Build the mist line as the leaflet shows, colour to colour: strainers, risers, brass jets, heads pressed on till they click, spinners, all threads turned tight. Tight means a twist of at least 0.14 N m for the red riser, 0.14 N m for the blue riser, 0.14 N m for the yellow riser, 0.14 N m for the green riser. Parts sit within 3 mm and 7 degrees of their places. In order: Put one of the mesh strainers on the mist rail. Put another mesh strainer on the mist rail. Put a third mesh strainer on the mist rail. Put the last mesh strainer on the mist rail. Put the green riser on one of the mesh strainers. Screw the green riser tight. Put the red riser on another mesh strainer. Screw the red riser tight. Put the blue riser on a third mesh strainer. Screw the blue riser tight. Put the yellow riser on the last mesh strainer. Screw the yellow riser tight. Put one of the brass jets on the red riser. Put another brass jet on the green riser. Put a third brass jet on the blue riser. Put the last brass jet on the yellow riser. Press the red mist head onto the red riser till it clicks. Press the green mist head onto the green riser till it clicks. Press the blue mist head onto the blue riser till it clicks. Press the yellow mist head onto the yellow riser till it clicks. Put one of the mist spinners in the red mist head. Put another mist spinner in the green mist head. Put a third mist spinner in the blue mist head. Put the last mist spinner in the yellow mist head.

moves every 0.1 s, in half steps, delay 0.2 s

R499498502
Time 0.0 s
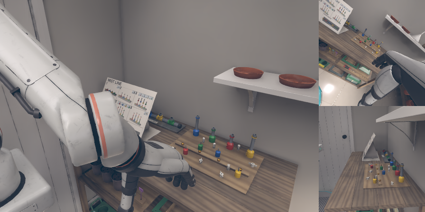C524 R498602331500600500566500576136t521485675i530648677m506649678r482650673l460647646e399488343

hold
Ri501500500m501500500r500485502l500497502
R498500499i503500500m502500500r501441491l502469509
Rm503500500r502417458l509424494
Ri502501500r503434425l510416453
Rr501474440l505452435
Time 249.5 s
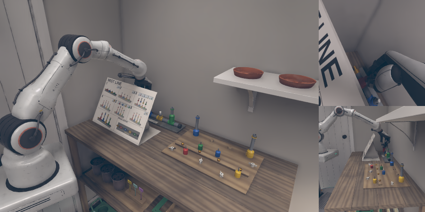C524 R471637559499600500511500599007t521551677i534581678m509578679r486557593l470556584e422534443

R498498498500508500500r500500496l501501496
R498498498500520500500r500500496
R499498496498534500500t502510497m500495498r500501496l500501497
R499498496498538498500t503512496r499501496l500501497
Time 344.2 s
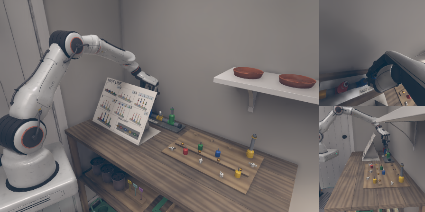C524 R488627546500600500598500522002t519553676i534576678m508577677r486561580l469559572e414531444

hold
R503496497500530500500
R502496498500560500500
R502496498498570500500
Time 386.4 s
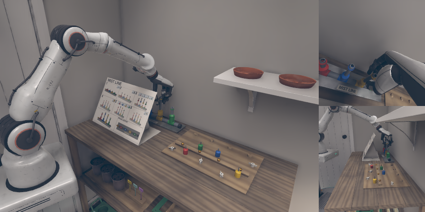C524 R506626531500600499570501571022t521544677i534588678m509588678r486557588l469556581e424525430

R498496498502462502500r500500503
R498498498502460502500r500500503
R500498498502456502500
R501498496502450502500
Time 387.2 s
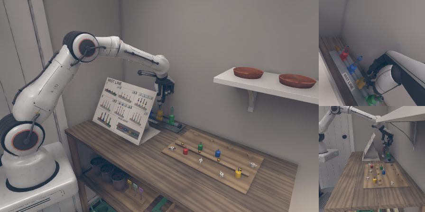C524 R506626531501600499512501599022t521544677i534588678m509588678r486557594l470556585e435533431

R498496498502496502500
R498498498
Rt500502500
R498498498500502500500t500506500i500496500m500496500
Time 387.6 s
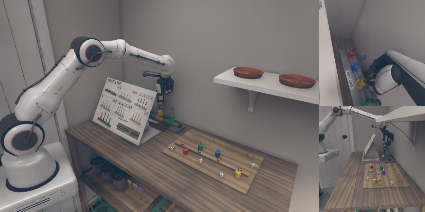C524 R506626531500600500499500600022t521544677i534588678m509588678r486557594l470556585e437535432

R498498498500504500500
R498498498500504500500t500505500i499496500m500495500
R498498498500504500500t500505500i499496500m500495500
R500496498500504500500t500505500i500496500m500495500
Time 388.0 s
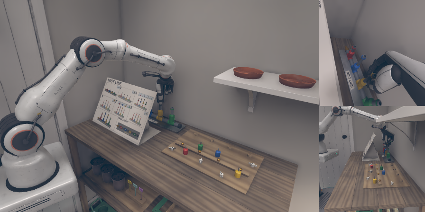C524 R506626531500600499501501600013t521550677i534584678m509585678r486557594l470556585e436534431

R500498498502504500500t500500499i500496500m500495500
R498498498502506500500t500499499i500495500m500501500
R498498498500506500500i500498500
R498498498500504500500t501508498m500497498r500500499l500500499
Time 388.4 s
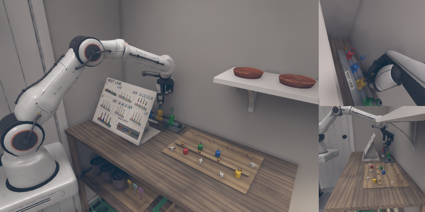C524 R506626531499600500504500600009t521550677i534580678m509580678r486557594l470556585e436534431

R500498498500504498500t501514497i499498498m500493498r500500496l500500496
R500498498500504498500t501512497m500494498r500500496l501500496
R498496498500506500500t501512497i499496498r500500496l501501496
R498498500500520500500t501513496m499494497r500500496l501501496
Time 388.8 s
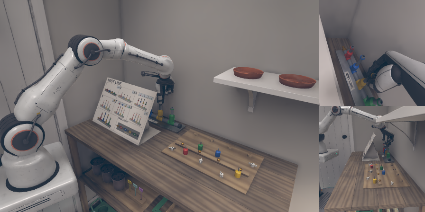C524 R506626531500600500508500600006t521552677i534579678m509580678r486557591l470556582e435533431

R498498500500538500500t502514496i499495498r500501496
R498498500500548500500t502515495i498494498m499493497r500501496l500501497
R500498500500548498500t503515495r500501496l500501497
R500498500500544498500r500501496l500501497
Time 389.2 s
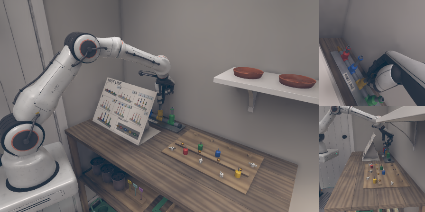C524 R506626531499600500527501596005t520553676i534579677m509580678r486558586l470557577e430529429

R500498500500540498500r499501496l500501497
R500498500498538498500r499501497
R500498500498536498500
R500498500498536498500r500502499l500501499
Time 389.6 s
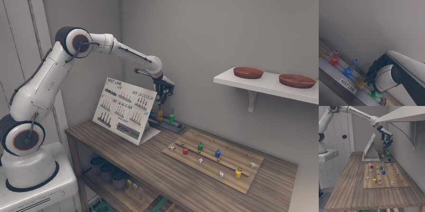C524 R506626531499600500554500584005t521553676i533579677m508579677r486559581l469558574e426526429

R500498500500536498500
R500498498500538498500
R500498498498544500500
R500498500498552500500
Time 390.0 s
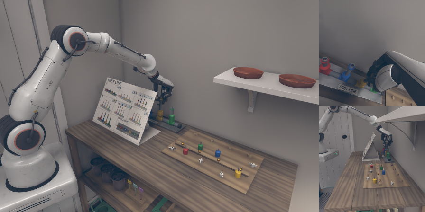C524 R506626532499600501575500566005t520553676i533579677m508579677r486560580l469560572e423525430

R500498500498562498500
R500498498498570498500
R502498500497578497500
R502498500496578499500
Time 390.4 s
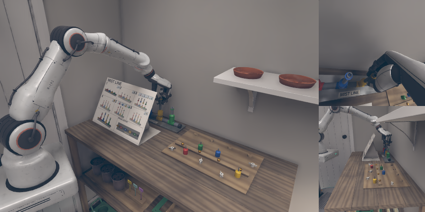C524 R506626532499600501596500527005t520553676i533579677m508579678r486561579l469560572e420528437

R502498498498570500500
R500498498498550500500
hold
R501498496498504500500
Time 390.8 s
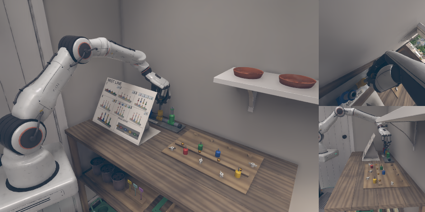C524 R506626532500600501596500473005t520553676i533579677m508579678r486561579l469560572e422539448

hold
Rt502512497i499496499m500494498
Rt501506499i500498500m500497499
R503498497500498500500t500500499i500500499m500500499
R501498496500478500500t500499500i500501500m500501500
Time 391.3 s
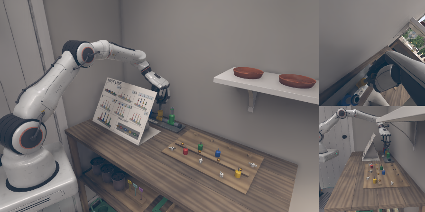C524 R506626532500600500595500469006t520552677i533579678m509579678r486561579l469560572e422540449

R501498496500450500500t500499500i500502500m500502500
R501496496500430500500t500499499i500503500m500503500
R499496496502418500500t500498499i500504500m500504500
R497496495504420501500t500495499i500506500m500506500r500497504l500499502
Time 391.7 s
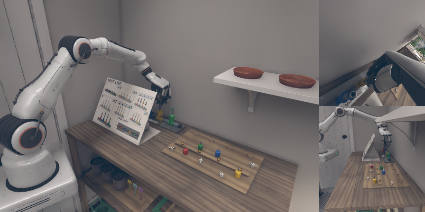C524 R506626532500600499600500494010t520549677i533580678m508581678r486561579l469560572e421535445

R497496495504430501500t500495500m500505500r500497509l501497507
R498496498504440501500t501497501i500504501r500497509l501498505
R500494498504450501500r500499503l501498507
R501494496504456499500r500500503l501499506
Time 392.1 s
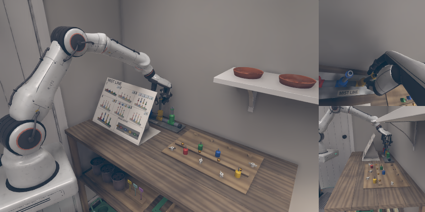C524 R506626532500600499585501553022t521544676i533587678m508587677r486557588l469557578e421526433

R501496496504460499500t500501500r500500503l501499505
R501496496502462500500
R500496498502462502500m501501501r500500503l500500501
R500496498502462502500
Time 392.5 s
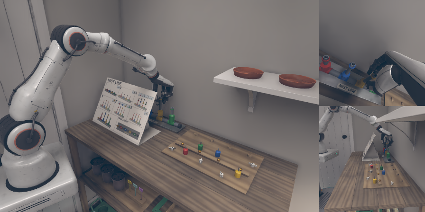C524 R506626531501600499567500574022t521545677i533588678m508587677r486557591l470556584e423525430

R500498498502460502500
R498498498503458503500
R498498498503454503500
R500496498502450500500
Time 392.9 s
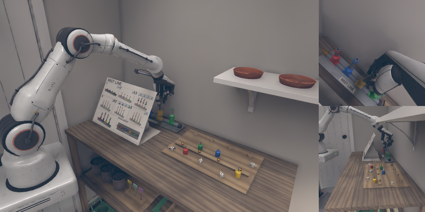C524 R506626531500600499543501590022t521545677i533588678m509588678r486557593l470556584e427527429

R500498498502446502500
R498496500502454502500
R498496498502474502500
R498496498
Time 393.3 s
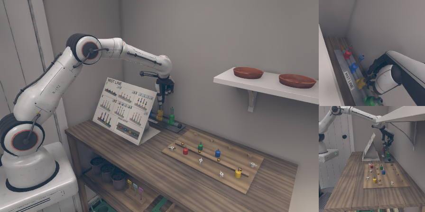C524 R506626531501600499502501600022t521545677i533588678m509588678r486557593l470556584e436534431

hold
hold
R498498498500502500500t500505500i500494500m500494500
R498498498500504500500
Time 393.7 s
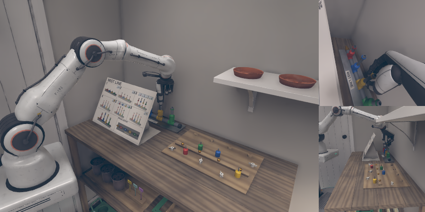C524 R506626531500600500499500600022t521545677i533588678m509588678r486557593l470556584e437535432

R498498500500504500500t500505500i500493500m500494500
R498498498500504500500t500505500i500493500m500494500
R498498498502506500500t500505500i500493500m500494500
Rt500501500i500497499m499498499
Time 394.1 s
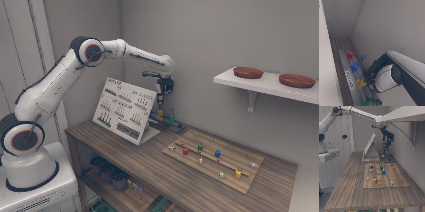C524 R506626531500600499502501600009t521550677i534580679m509581679r486557593l470556584e436534431

R500498498500504500500t501507497i499496498m499496497r500501499l501500499
R500500498500504500500t502513495i499495497m499494496r500500496l501500496
R498498498500506500500t502514495i498494497r500500496
Rt501511497i499495498m500496498r500500496l501501496
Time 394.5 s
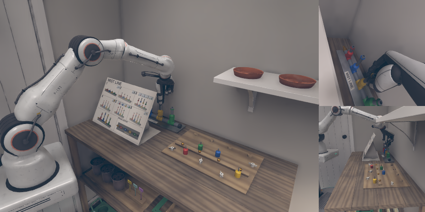C524 R506626531499600500506500600006t521551676i534578678m509579678r486557592l470556583e436534431

R498496498500504500500r500500496l501501496
R500496498500508500500r500501496
R498496498500526500500r500501496l500501497
R498496498500544498500r499501496l500501497
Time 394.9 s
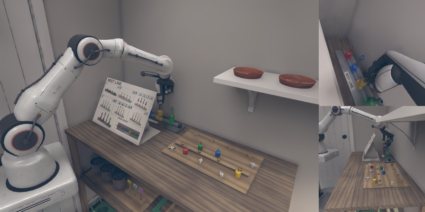C524 R506626531499600500510500599005t521552676i534578678m509579678r486557586l470557578e435533431

R498498500500548498500t502511497m500495498r499501496l500501497
R498498500500546498500t503513496i498494498m500494498l500501497
R498498500500544498500t503514496i498493498r500502498l500501498
R498498500500540498500t503515495m499493497
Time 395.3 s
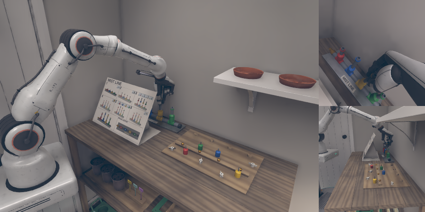C524 R506626531499600500543500590005t520552676i534578678m509579678r486558581l470558574e428527429

R498498498498536500500r500502499l500501499
R498498498498536500500r499502499
R498498500498536498500
R498498500498536498500
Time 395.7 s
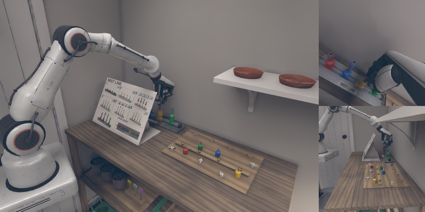C524 R506626531499600501567500574005t520552676i534577678m509579678r486560580l469560572e424525430

R498498500498540500500
R498498500498544500500
R498498500498554498500
R500498500498564498500
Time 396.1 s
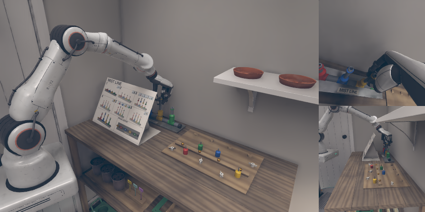C524 R506626532499600501584501555004t520552676i534577678m509579678r485561580l469560572e422525431

R500498500498574500500
R500498500496580499500
R500498500496576499500
R500498500498566500500
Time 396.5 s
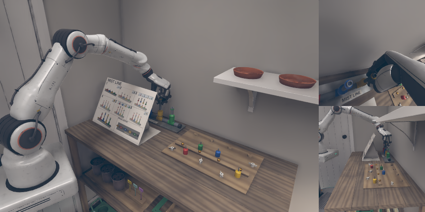C524 R506626532499600501600501508005t520552676i534577678m509579678r485561580l469560572e420529438

R500498498498540500500
hold
Rt505515495i498493497
hold
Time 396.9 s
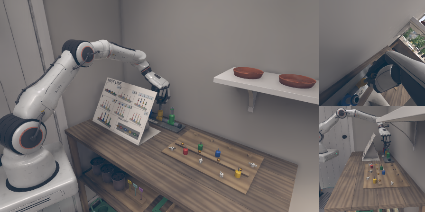C524 R506626532500600501595500468004t520552676i534577678m509579678r485561580l469560572e422539448

Rt504512497i498494498m500495498
R500498498500498500500t501504499i500498499m500498499
R500498498500494500500t500499500i501500500m500501500
R500498498500470500500t500499500i500501500
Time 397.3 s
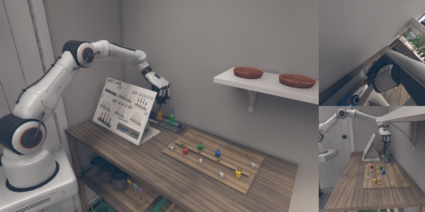C524 R506626532500600500595500469005t520552676i534578678m509579678r485561580l469560572e422540449

R501496496500444500500t500499500i500502500m500502500
R499496496502426500500t500498500i500503500m500503500
R497496495502418500500t500496499i500506500m500506500r500499501l500499501
R497496493502424500500t500493499i500508500m500508500r500499502l501497504
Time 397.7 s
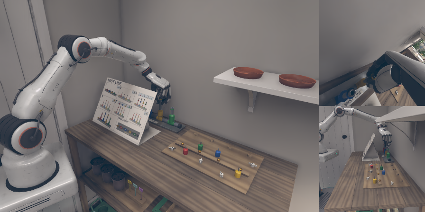C524 R506626532500600499600500498010t521549677i534579678m509581678r485561580l469560572e421534444

R499496496504434501500t501496500m500505500r500497509l502496506
R501498496504444501500t501499501r500497507l500499506
R501496496504452501500r500499503l500499504
R501496496504458501500r500500503
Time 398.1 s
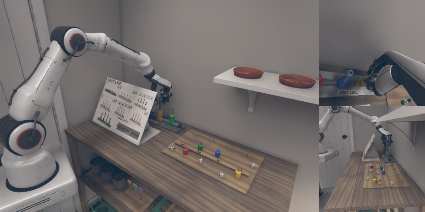C524 R506626532500600499583501555023t521544676i534587678m509588678r486557587l469556578e422526432

R501496496504460501500r500500503l501500502
R501498496502462500500l501500502
R501498496502464500500r500500503l501500502
R498498498502462502500r500500503l501500503
